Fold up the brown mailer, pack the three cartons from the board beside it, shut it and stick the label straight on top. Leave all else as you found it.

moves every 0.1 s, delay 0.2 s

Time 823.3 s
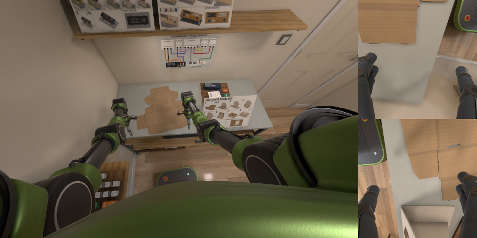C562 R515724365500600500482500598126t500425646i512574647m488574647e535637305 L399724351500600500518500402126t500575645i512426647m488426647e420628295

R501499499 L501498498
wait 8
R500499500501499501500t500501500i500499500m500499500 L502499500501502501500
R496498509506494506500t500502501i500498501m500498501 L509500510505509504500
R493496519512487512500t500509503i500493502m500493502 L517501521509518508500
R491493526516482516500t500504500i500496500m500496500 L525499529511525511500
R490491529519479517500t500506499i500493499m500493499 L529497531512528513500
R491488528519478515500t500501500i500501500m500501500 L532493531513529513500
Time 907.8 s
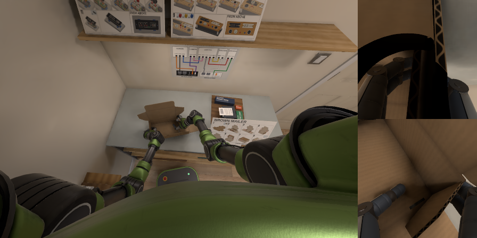C562 R488733367436563543528466590054t500472643i512543646m488543647e543648286 L438733349489574566402502481005t500511645i512490645m488489644e441653242

hold
Lm500500499
hold
hold
L500521496506501506500
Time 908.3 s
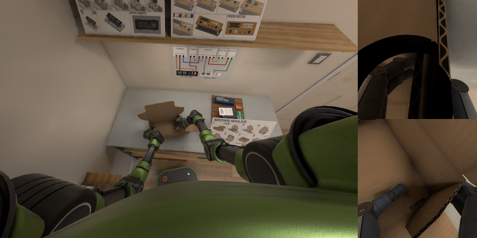C562 R489733367436563543528466590054t500472643i512543646m488543647e543648286 L438733349489574566402505479005t500511645i512490645m488488644e441653242

L500523496
L500523496506501507500
hold
hold
hold
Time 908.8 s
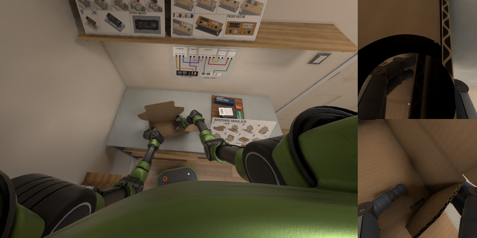C562 R489733367436563544528466590054t500472643i512544646m488543647e543648287 L438733350490573568403507478005t500511645i512490645m488488644e441653242

L500518495501503509500t500488495i500506498m500502500
L500513496498503509500t500481491i500512495m500508497
L500509496497503508500t500478489i500514494m500510496
L501505497499501505500t500478488i500515493m500510496
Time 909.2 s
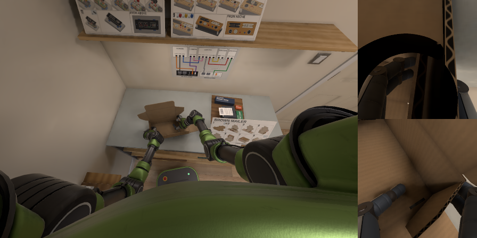C562 R489733367436563543528466590055t500472643i512544646m488543647e543648286 L438733349490574567403506478005t500511645i512490645m488488644e442653242

L501504497501499502500
L501504497
Lt500479489
hold
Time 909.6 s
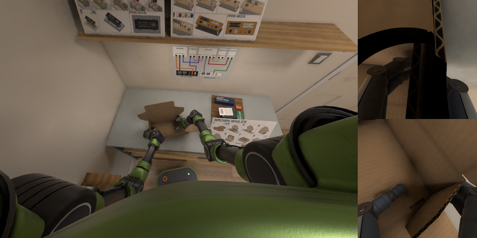C562 R489733366436563543527466590054t500471643i512543646m488543647e543648285 L438733348488576564402501481004t500510644i512490645m488489644e442653241

hold
L501507497502499501500t500482491i500513495m500506497
L501510497503499502500t500485493i500511496m500504498
L501513497504499502500t500487494i500509497m500503499
L501515497505499502500t500488495i500508497m500502499
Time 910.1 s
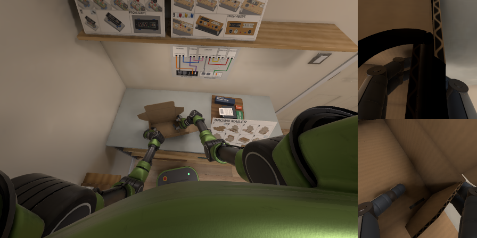C562 R489733366436563543527466590054t500471643i512543646m488543647e543648285 L438733348488575565402501481004t500510644i512490645m488489644e442653241

L500517497506499502500i500507498m500501500
L500519496507499502500t500489496
Li500506498
Lt500490496m500501500
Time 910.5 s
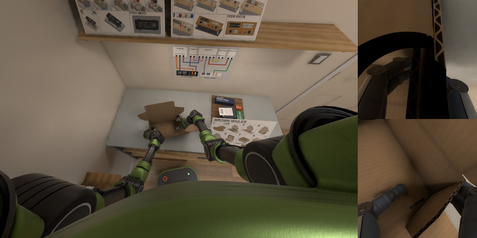C562 R489733367436563543527466590054t500472643i512543646m488543647e543648286 L438733349488575565402501481005t500511645i512490645m488489644e442653242

Lm500499500
hold
Li500505499
L500519496
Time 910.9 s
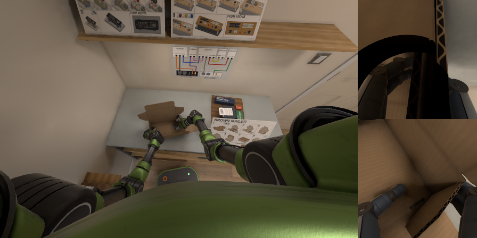C562 R489733367436563543527466590054t500472643i512543646m488543647e543648286 L438733349490574566402504480005t500511645i512490645m488488644e441653242

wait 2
L500521496506500506500
L500522496507500506500
L500523496
Li500505498
hold
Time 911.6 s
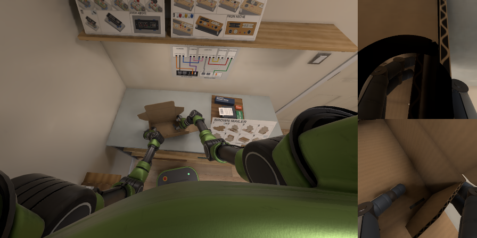C562 R489733367436563544528466590054t500472643i512544646m488543647e543648287 L438733349490573568403507478005t500511645i512490646m488487644e441653242

Lt500490496
hold
hold
L500518495500503510500t500485493i500509496m500505498
L500513496498503509500t500478488i500514493m500510496
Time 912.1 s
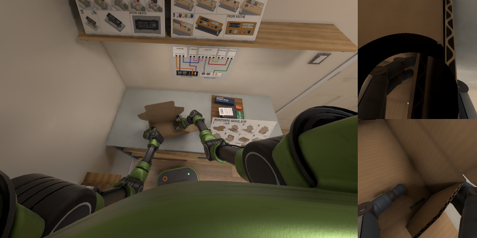C562 R489733367436563544528466590054t500472643i512544646m488543647e543648287 L438733350490572568403508477005t500511645i512490646m488487644e441653242

L500509496497503508500i500515493m500510496
L501505497499501505500
L501504496500499502500
hold
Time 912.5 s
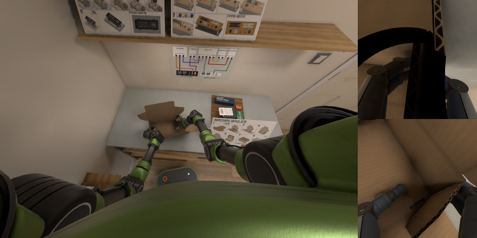C562 R489733366436563543527466590055t500471643i512543646m488543647e543648285 L438733348489576564402502481004t500510644i512490645m488490644e442653241

hold
hold
hold
L501507497502499502500t500481490i500514494m500507497
L501510497503499502500t500484492i500512495m500505498
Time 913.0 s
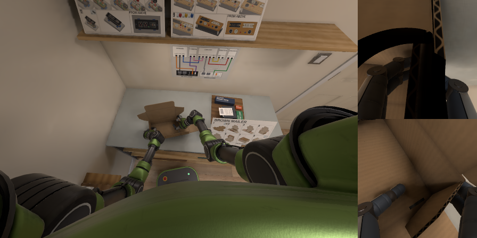C562 R489733366436563543527466590054t500471643i512543646m488543647e543648285 L438733348488576564402501481004t500510644i512490646m488489644e442653241

L501513497504499502500t500486494i500510496m500503499
L500515497505499502500t500487495i500509497m500502500
L500517497506499502500t500488495i500508497m500501500
L500519497507499503500t500489496i500507498
